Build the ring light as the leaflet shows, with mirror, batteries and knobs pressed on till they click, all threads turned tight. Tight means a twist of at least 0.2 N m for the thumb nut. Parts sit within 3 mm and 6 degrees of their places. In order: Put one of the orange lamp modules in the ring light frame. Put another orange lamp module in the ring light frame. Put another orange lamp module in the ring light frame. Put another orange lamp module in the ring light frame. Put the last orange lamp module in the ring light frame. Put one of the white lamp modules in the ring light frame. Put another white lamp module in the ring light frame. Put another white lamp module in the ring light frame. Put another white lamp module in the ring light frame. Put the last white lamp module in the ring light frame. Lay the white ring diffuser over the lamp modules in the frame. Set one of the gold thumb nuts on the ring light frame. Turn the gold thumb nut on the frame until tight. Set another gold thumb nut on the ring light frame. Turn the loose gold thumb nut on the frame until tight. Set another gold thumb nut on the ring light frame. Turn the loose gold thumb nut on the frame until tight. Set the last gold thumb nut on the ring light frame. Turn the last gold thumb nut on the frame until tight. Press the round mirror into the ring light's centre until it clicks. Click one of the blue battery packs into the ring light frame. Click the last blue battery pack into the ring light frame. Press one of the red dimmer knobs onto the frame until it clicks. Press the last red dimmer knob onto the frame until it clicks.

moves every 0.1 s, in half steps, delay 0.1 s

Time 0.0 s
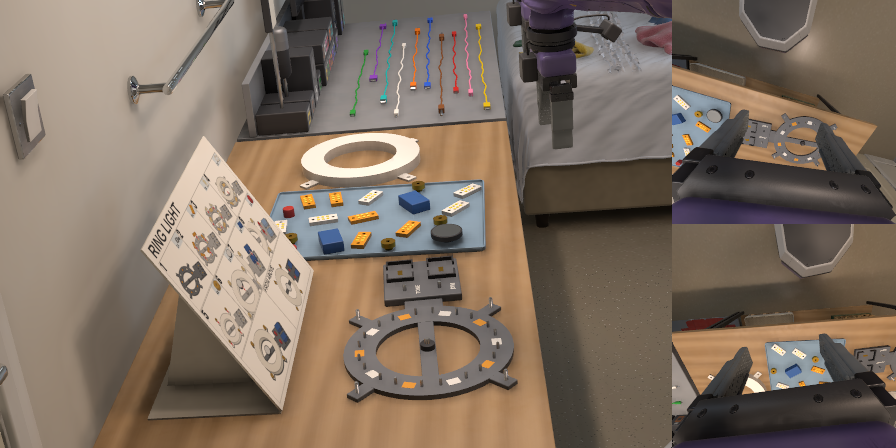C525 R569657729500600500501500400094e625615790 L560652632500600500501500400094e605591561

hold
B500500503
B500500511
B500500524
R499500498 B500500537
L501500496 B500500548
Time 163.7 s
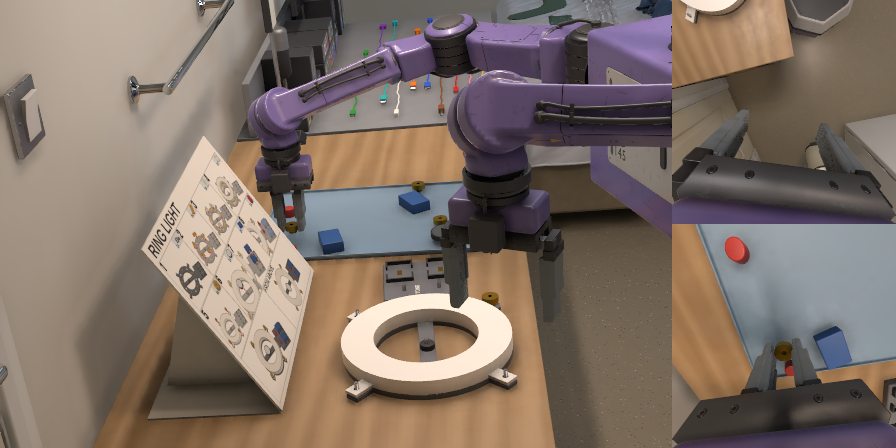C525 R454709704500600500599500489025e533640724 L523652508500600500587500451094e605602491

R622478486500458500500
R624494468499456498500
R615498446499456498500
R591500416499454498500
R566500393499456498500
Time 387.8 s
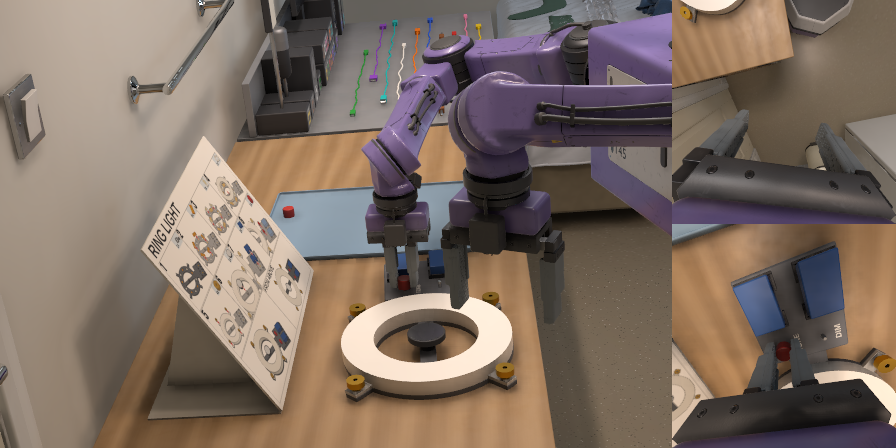C525 R500713644500600501598500483021e532648721 L523652508500600500587500451094e605601490

R500514500
R500514500
R500520500
R500524500
R501526502
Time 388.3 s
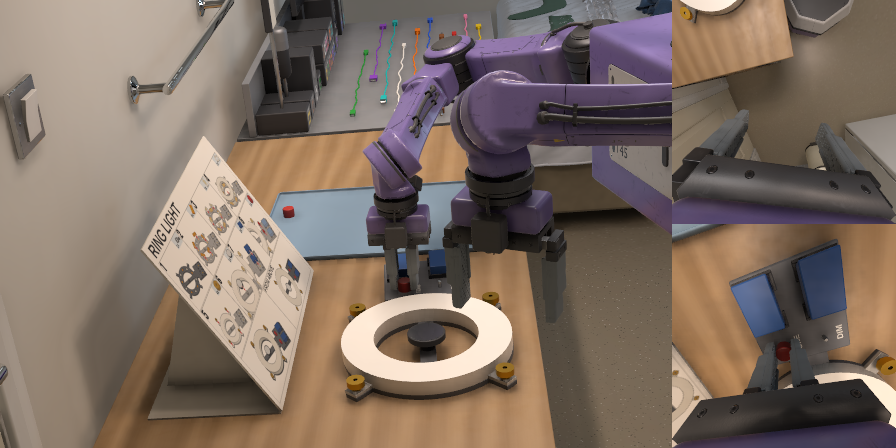C525 R500714644500600500598501483021e532649721 L524652508500600500587500451094e605601490

R501528502
R501528502
R501530502
R501530502
R501532502
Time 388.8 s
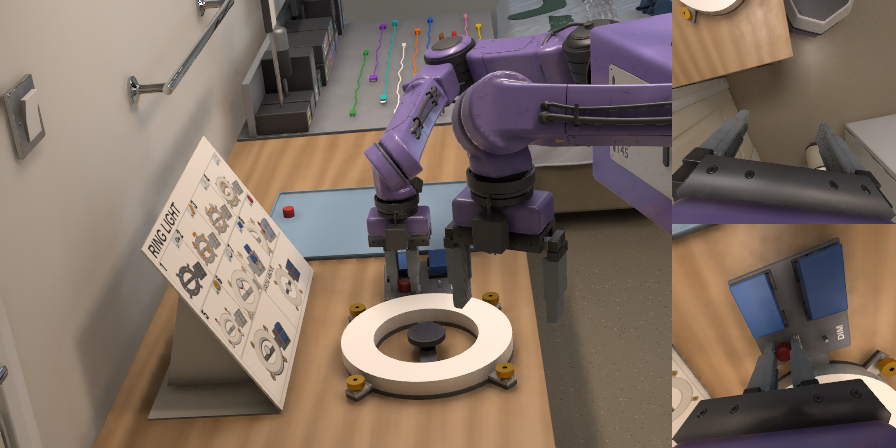C525 R500714644499600500599501483021e532649721 L524652508500600500587500451094e605601490

R501532502
R501532502
hold
R501530502
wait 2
R501516502
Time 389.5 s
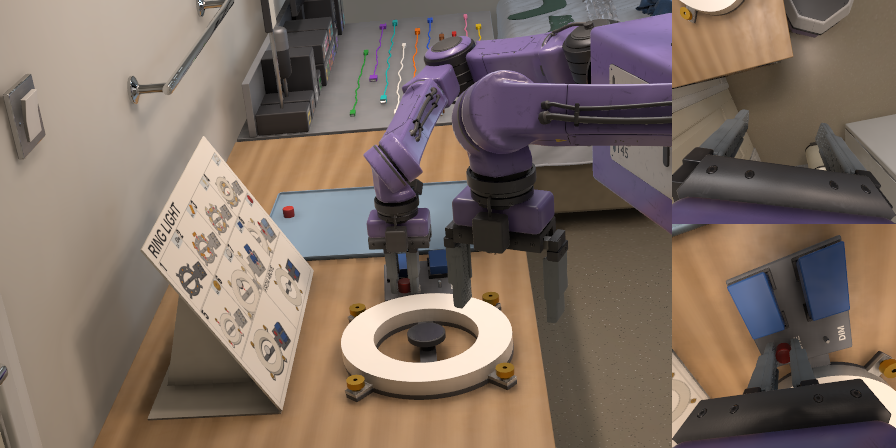C525 R500715644499600500599501483021e532649721 L524652508500600500587500451094e605601490

R501504502
R501500502
R501498502
hold
hold
hold
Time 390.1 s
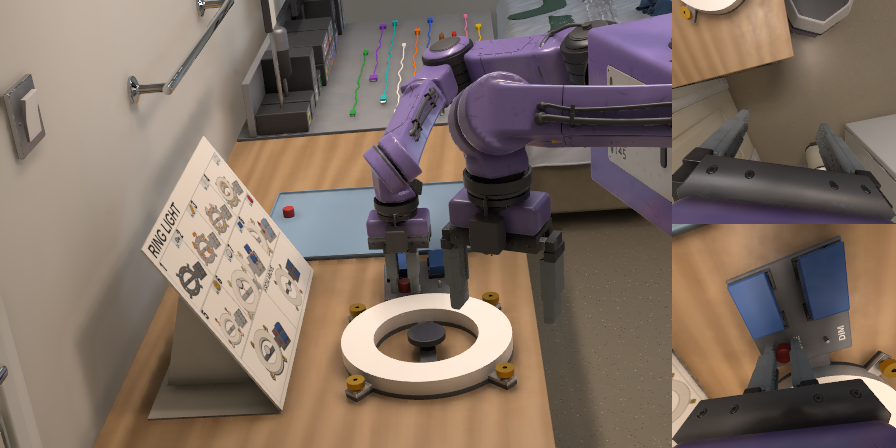C525 R500715644500600500599500483021e532649721 L523652508500600500587500451094e605601490

hold
hold
R500498500500500500510
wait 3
R501488502
R499468503e500492500
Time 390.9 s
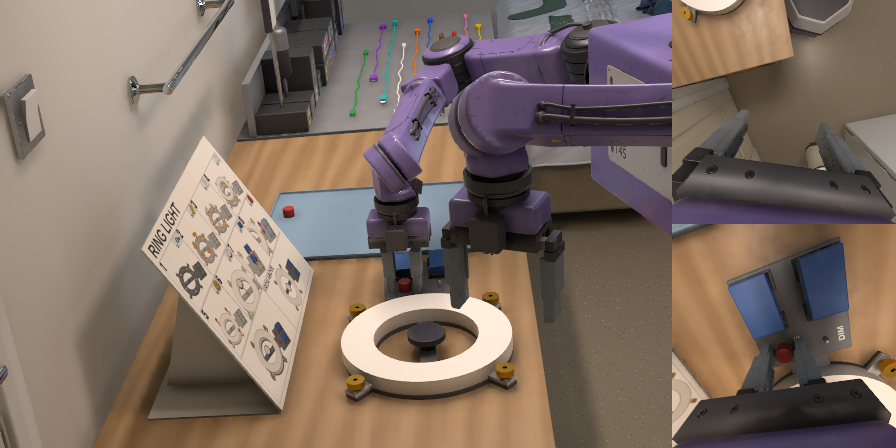C525 R500715644500600500599500483031e532648721 L523652508500600500587500451094e605601490

R490454520e511488513
R472456551
R454470584
R442486607
R438496615500500500506
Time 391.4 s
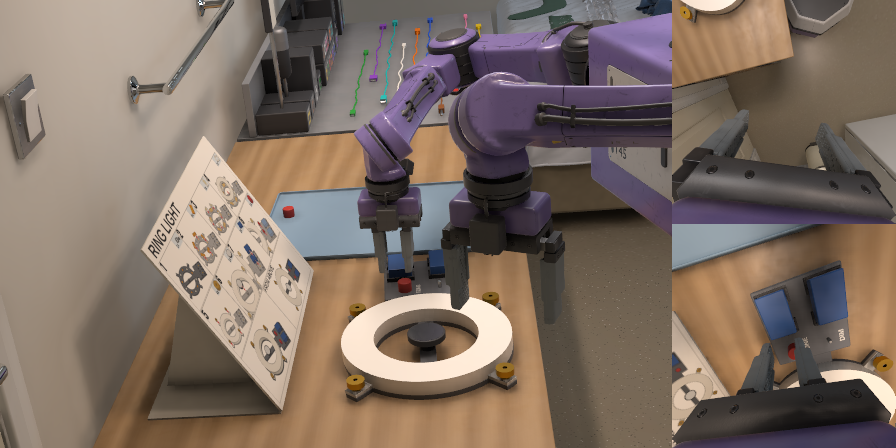C525 R496708651500600500599500483031e535646725 L523652508500600500587500451094e605601490

R437500617
R439500616
R439500616
R439500616e521498514
R436500615e516502510
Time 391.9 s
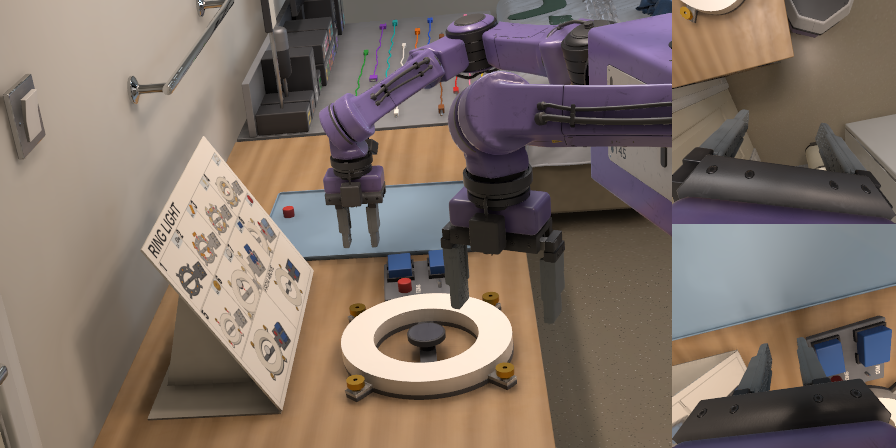C525 R482707675500600500599500483037e544642732 L523652508500600500587500451094e605601490

R437500617
R436500615
R436500615
R438500615
R436500615
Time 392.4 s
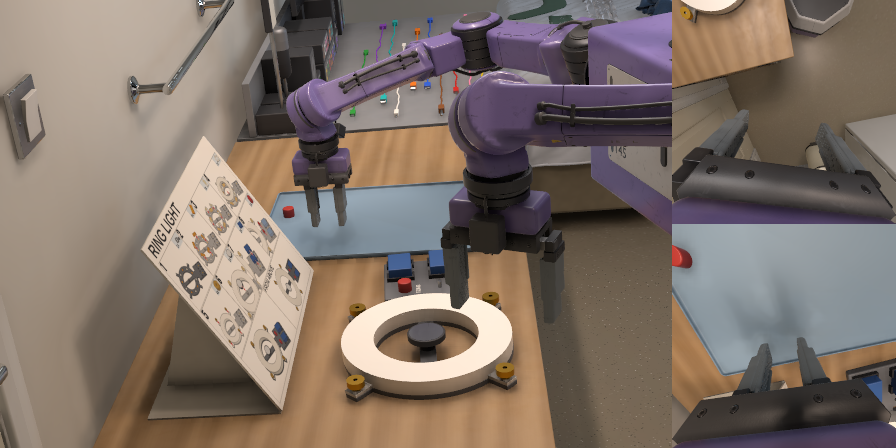C525 R469707700500600500599500483037e545642733 L523652508500600500587500451094e605601490

R437500617
R438500613e461512471
R439500610e452516461
R447504595e450518455
R457508577
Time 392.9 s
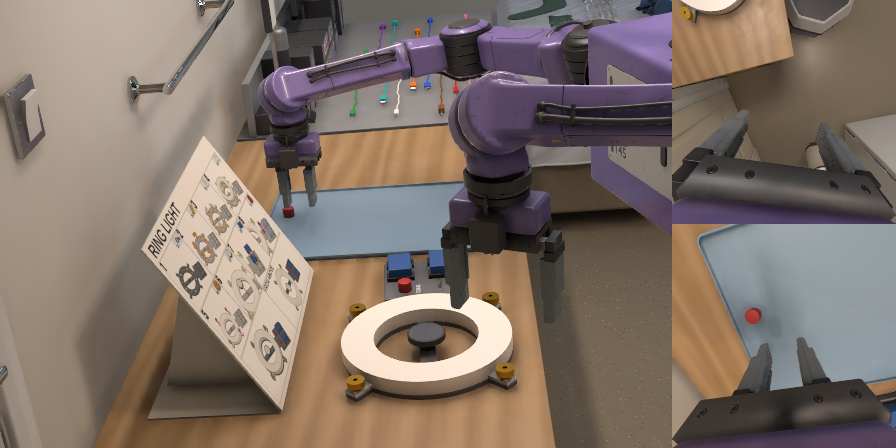C525 R455707725500600500599499483037e539644728 L523652508500600500587500451094e605601490

R472512551
R485514526
R494512508
R497510499
hold
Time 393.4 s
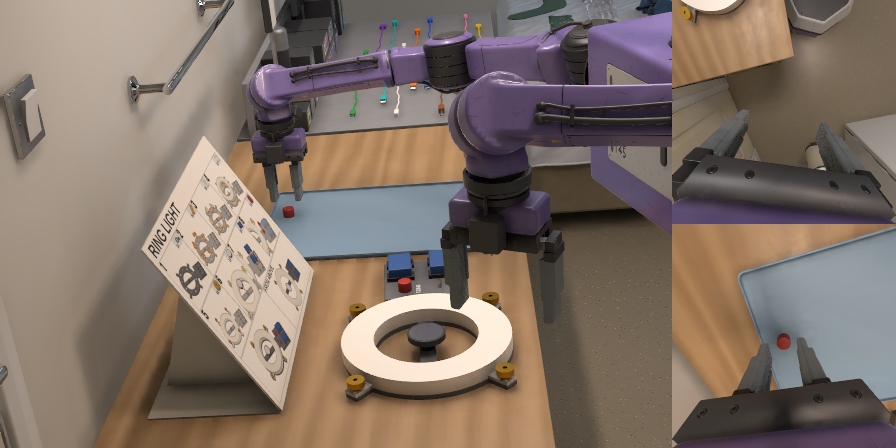C525 R449709736500600500599500483037e532646721 L523652508500600500587500451094e605601490

hold
hold
R500500500
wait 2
R500514500
R500526500
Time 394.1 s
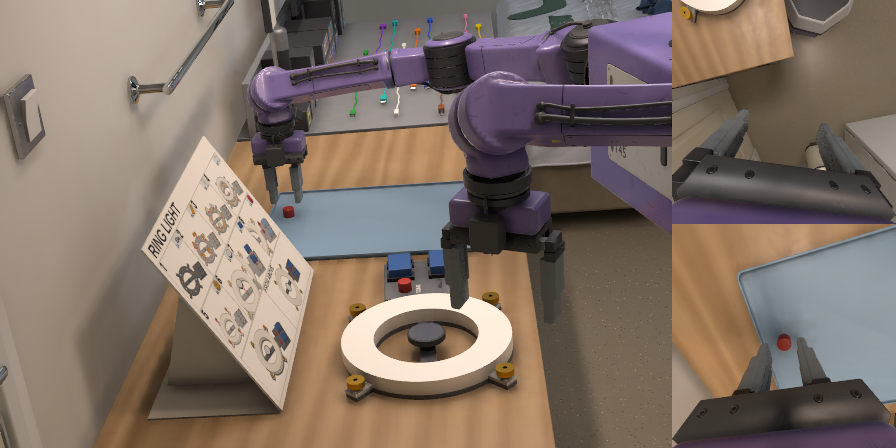C525 R449710736500600500599500483037e532646721 L523652508500600500587500451094e605601490

R500536500
R500534500
R500524500
hold
hold
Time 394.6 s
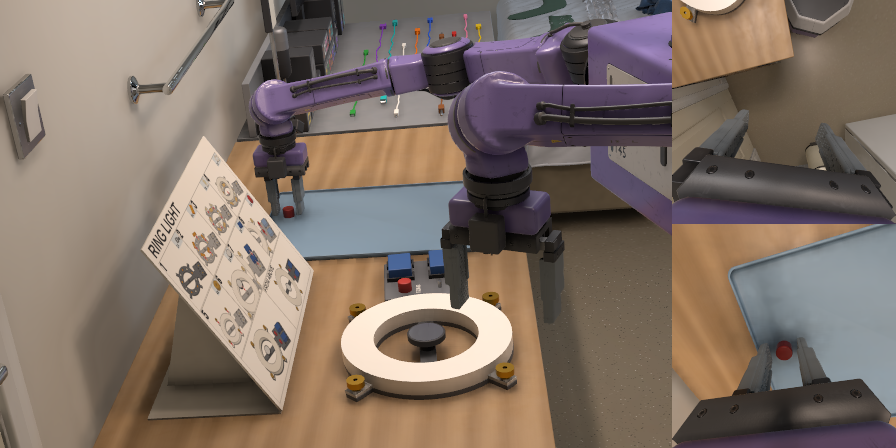C525 R449717736500600500599500483037e531648720 L523652508500600500587500451094e605601490

R500500500500500500473
hold
hold
hold
R500496500
R499476498
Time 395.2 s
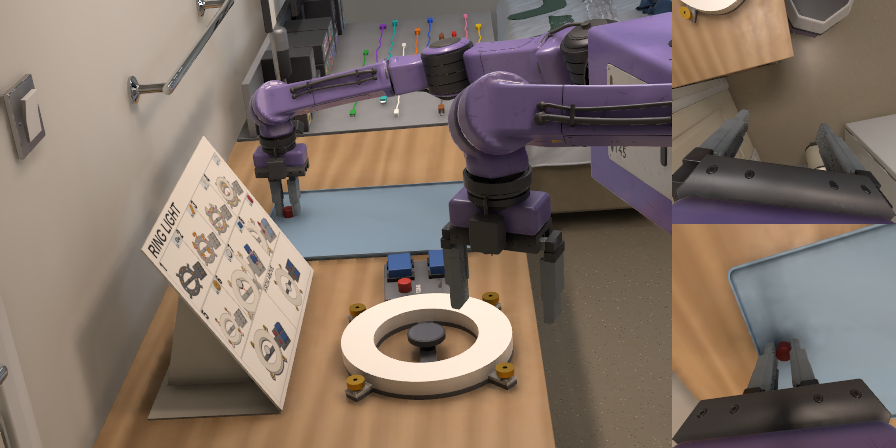C525 R449717736500600500599500483021e530648720 L523652508500600500587500451094e605601490

R503456495
R518440471
R539442443
R558458414
R570478398e563484553
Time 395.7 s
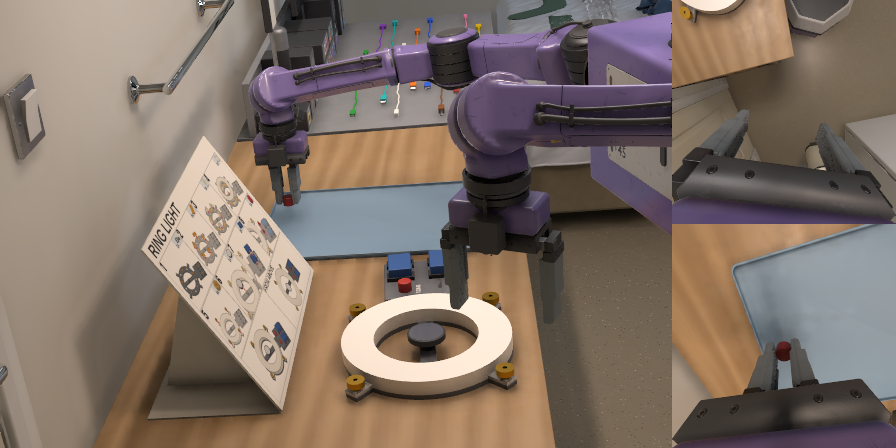C525 R451708732500600501599501483021e535644725 L523652508500600500587500451094e605601490

R574492390e555492541
R575500388
R575500388
R577502387
R577502387
